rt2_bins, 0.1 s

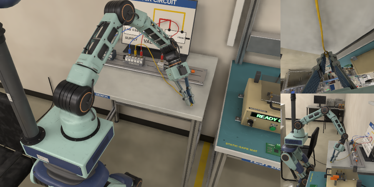R 454 -325 40, -38 -56 -74, 82 -58 2, 13. Camera -519 -489 911, 70 30 -65, 39 -92 -1

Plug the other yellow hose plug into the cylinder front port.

0 134 134 140 135 116 123 255
